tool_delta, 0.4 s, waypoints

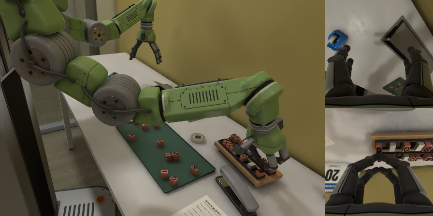R 321 413 482, 42 89 19, -41 0 91, 0, tips 18 -7 146, 18 6 146, -18 6 147, -18 -6 147. L -67 342 1149, 0 100 0, 95 0 -31, 126, tips 18 74 147, 18 -74 147, -18 -74 147, -18 74 147. Base. Camera 504, 3 48 88, 100 -6 0

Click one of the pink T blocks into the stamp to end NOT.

R504512499498503496511t500490499i500510500m500511499r500490499 L500500500499500500500
